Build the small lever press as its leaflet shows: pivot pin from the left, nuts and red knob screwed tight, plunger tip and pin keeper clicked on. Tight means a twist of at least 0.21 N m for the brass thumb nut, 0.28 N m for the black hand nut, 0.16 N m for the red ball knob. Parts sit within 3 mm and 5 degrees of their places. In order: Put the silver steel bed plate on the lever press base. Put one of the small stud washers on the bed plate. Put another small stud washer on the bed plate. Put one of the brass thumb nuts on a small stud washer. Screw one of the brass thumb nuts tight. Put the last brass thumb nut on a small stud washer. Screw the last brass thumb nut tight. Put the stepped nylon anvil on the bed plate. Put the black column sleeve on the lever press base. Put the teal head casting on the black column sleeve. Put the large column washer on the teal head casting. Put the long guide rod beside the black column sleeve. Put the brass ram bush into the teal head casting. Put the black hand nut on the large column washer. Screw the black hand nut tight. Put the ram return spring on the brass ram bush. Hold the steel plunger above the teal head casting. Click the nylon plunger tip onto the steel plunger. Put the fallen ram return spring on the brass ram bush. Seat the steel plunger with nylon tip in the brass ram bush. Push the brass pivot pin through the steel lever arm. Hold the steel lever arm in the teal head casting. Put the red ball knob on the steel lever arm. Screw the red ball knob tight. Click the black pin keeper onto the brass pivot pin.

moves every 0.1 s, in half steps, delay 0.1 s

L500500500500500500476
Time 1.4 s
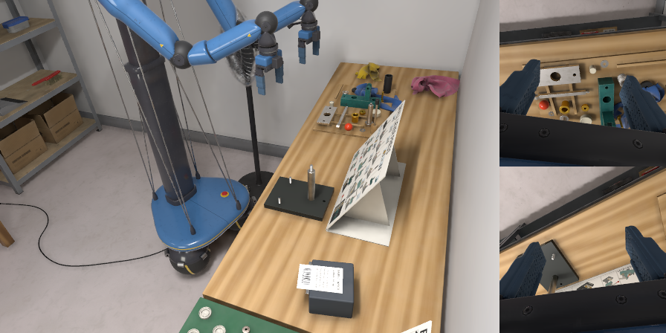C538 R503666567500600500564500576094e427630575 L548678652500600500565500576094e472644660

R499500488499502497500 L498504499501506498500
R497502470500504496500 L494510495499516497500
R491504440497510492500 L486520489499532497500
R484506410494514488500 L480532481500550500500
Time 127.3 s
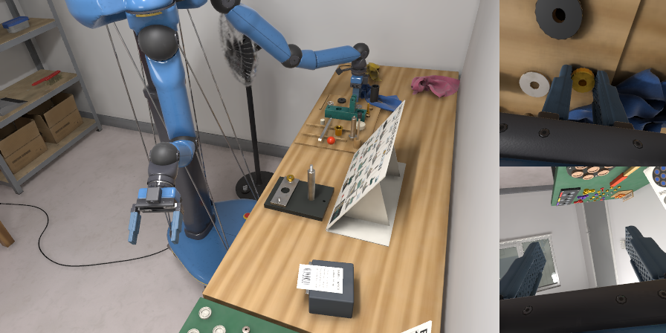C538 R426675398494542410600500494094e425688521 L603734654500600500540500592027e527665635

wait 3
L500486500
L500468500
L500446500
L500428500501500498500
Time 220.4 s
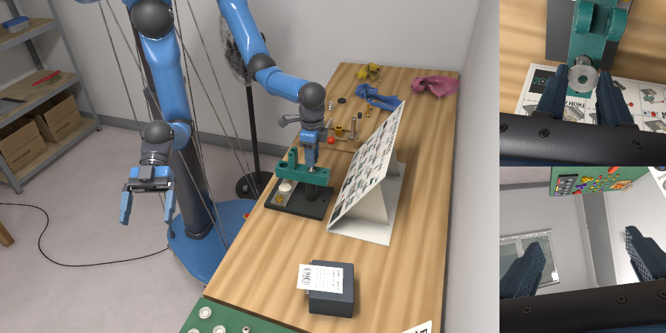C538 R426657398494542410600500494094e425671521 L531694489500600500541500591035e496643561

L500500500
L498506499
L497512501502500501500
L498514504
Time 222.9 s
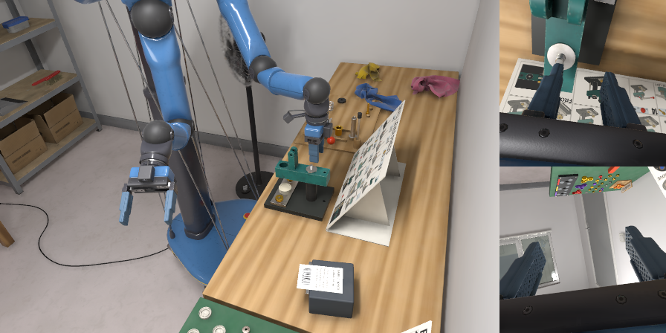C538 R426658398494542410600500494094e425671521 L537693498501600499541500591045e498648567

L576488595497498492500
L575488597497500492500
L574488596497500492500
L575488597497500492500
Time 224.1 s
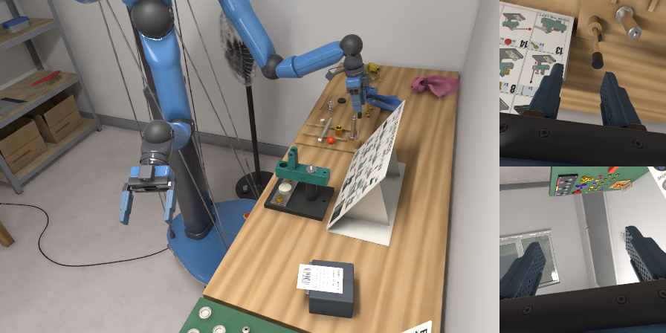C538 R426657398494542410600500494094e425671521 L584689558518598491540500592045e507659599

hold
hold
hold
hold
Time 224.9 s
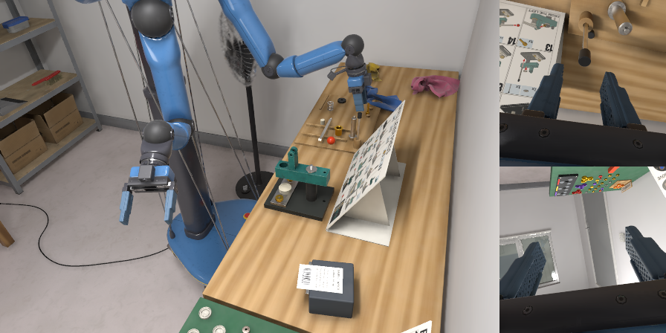C538 R426657398494542410600500494094e425671521 L586691561519598492540500592045e507659600

L499546502
L499536502
L500522500
L500510500
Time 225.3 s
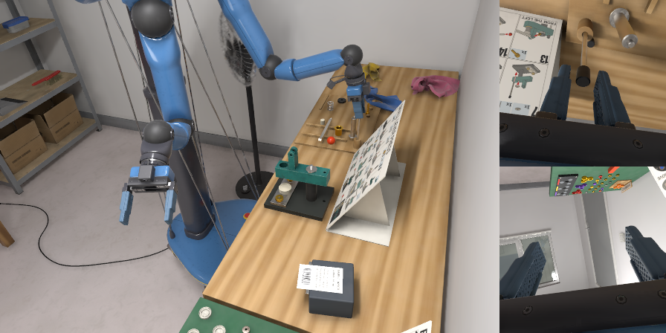C538 R426657398494542410600500494094e425671521 L585699561519598492540500592030e505661601

hold
hold
L500498500500500500471
hold
L500500500
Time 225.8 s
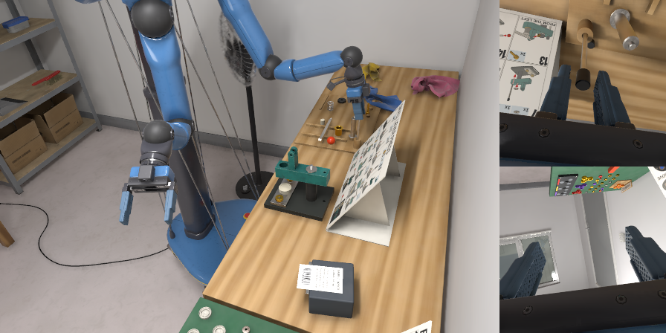C538 R426657398494542410600500494094e425671521 L585700561519598492540500592030e505661601

hold
hold
hold
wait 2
L500486500
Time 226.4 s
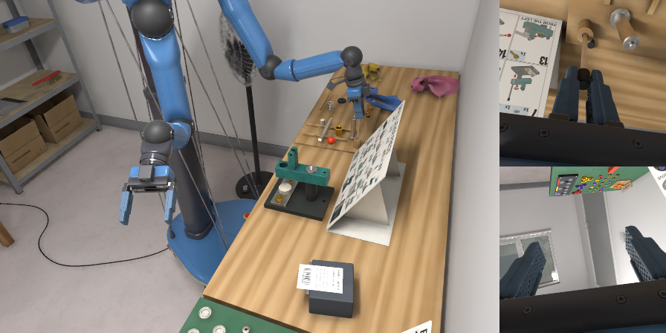C538 R426657398494542410600500494094e425671521 L585700561519598492540500592015e505661601

L500468500
L500444500
L498430499
L500438500
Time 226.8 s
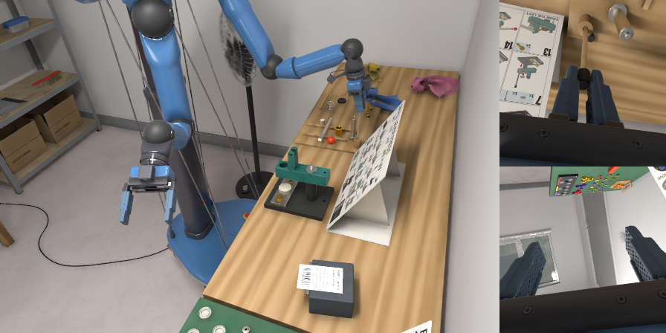C538 R426657398494542410600500494094e425671521 L585691561519598492540500592015e506660601

L500458500
L500480500
hold
hold
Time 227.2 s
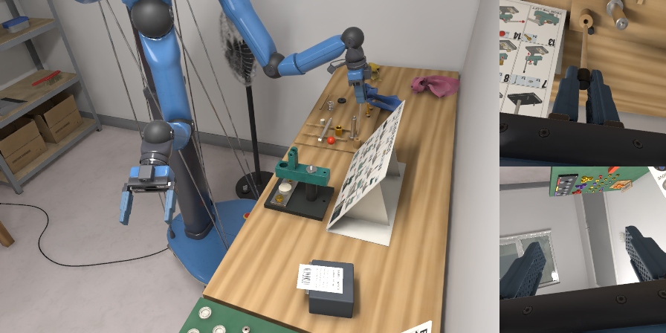C538 R426657398494542410600500494094e425671521 L585684561519598492540500592015e509659599

L500498500
hold
R500490500e500490500 L500488500e499490502
R500472500e500474500 L500472500e499474502
R499458502e501462498 L500458500e500462500
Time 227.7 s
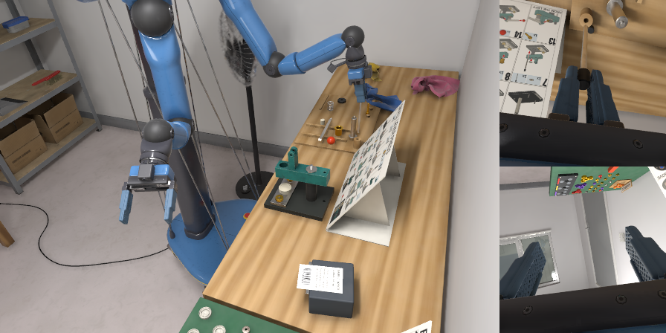C538 R426656398494542410600500494094e425670521 L585682561519598492540500592015e509658599

R497452501e500460496 L499452502e500458500
R498450499e501460494 L499450502e501458498
R500456500e501460498 L500456500e500460500
R500470500e499460506 L498470499e496462503
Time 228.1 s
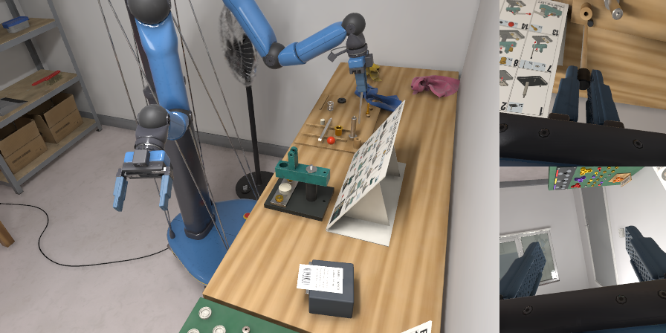C538 R426645398494542410600500494094e425662520 L585671561519598492540500592015e510649599

R500486500e500472509 L498486499e494476504
hold
hold
hold
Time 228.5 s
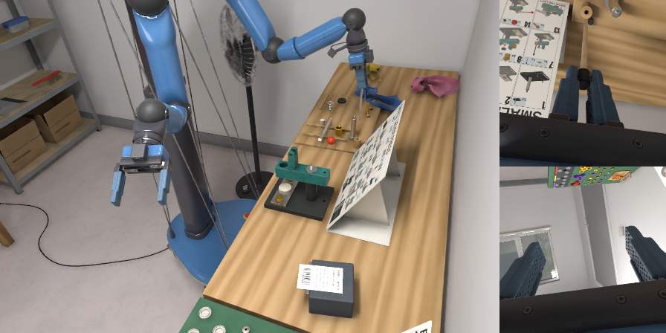C538 R426642398494542410600500494094e425656521 L585669561519598492540500592015e509643599

hold
L491494487
L478488472
L464480449
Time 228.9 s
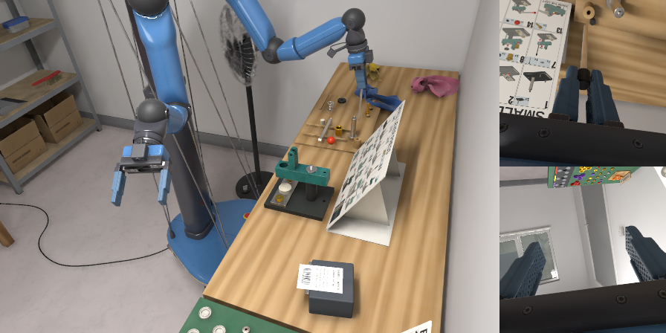C538 R426642398494542410600500494094e425656521 L584668559519598492540500592015e509643599

L450474429498500499500
L440470413497500496500
L435472409495500496500
L434478406495502496500
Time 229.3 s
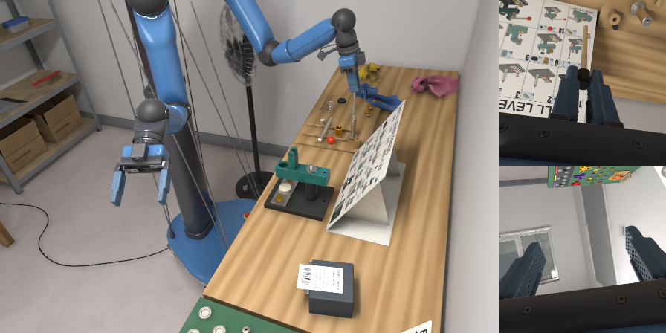C538 R426642398494542410600500493094e425656521 L573662542521597491540500592015e505643592

L434482406495502496500
L434490406498500499500
L433496405503500504500
L432500407504500506500
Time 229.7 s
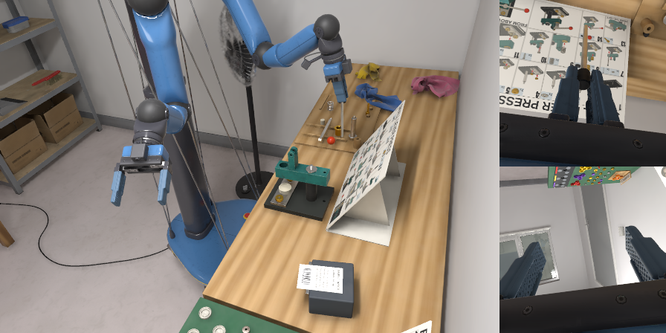C538 R426642398494542410600500493094e425656521 L558660521523597489540501592015e500641583

L434504408502502505500
L436508411501502503500
L443510421
L458510444
